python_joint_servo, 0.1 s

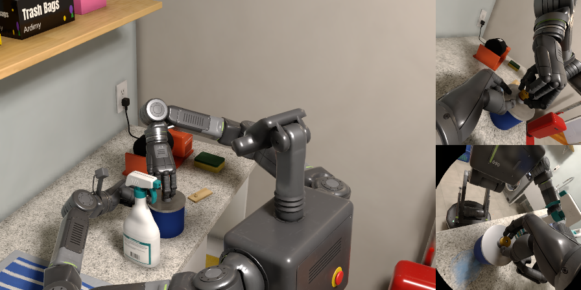R joints 99 21 -71 73 125 -108 -81, 455 -60 1012, 0 0 -100, -83 56 0, 24, tips 15 27 125, 24 65 126, 6 66 125, -10 40 66, -22 40 59. L joints 77 35 -67 88 131 -49 17, 485 -26 994, -59 -72 -36, -77 63 0, 5, tips 15 -32 125, 16 -60 125, 7 -44 74, -10 -40 66, -22 -39 60. Torso joints 216. Base. Camera -387 833 1831, 53 -70 -48, -78 -62 5
right.servo_j([1.730, 0.359, -1.248, 1.272, 2.190, -1.877, -1.421])
right.gripper.move(0.024)
right.move_thumb(0.015, 0.027, 0.125)
right.move_index(0.024, 0.065, 0.126)
right.move_middle(0.006, 0.066, 0.125)
right.move_ring(-0.010, 0.040, 0.066)
right.move_little(-0.022, 0.040, 0.059)
left.servo_j([1.345, 0.614, -1.177, 1.544, 2.284, -0.857, 0.295])
left.gripper.move(0.005)
left.move_thumb(0.015, -0.032, 0.125)
left.move_index(0.016, -0.060, 0.125)
left.move_middle(0.007, -0.044, 0.074)
left.move_ring(-0.010, -0.040, 0.066)
left.move_little(-0.022, -0.039, 0.060)
torso.move(0.216)
base.move(0.000, 0.000, 0.000)

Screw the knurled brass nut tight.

right.servo_j([1.725, 0.392, -1.242, 1.309, 2.185, -1.819, -1.336])
right.gripper.move(0.017)
right.move_thumb(0.015, 0.029, 0.124)
right.move_index(0.024, 0.062, 0.126)
right.move_middle(0.006, 0.062, 0.125)
right.move_ring(-0.010, 0.040, 0.065)
left.servo_j([1.342, 0.613, -1.178, 1.544, 2.282, -0.857, 0.292])
left.move_thumb(0.010, -0.032, 0.125)
left.move_index(0.015, -0.060, 0.125)
left.move_middle(0.006, -0.044, 0.074)
left.move_little(-0.021, -0.039, 0.060)
